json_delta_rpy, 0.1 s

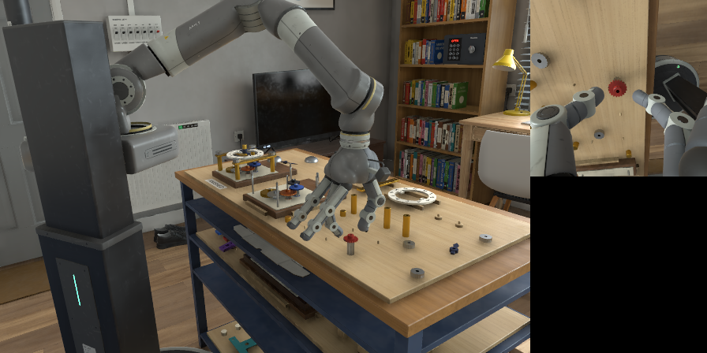R 121 -567 83, -3 2 -100, -77 63 4, 41, tips 0 -33 176, 30 125 157, 0 31 178, -30 125 157. Base. Camera -692 -811 461, 84 46 -30, 47 -88 -5

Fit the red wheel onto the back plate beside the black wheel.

{"arm": {"position": {"x": -0.1, "y": 0.0, "z": -7.3}, "grip": 0.22, "thumb": {"thumb_x": 0.0, "thumb_y": 1.4, "thumb_z": 0.0}, "middle": {"middle_x": 0.0, "middle_y": -1.9, "middle_z": 0.0}}}
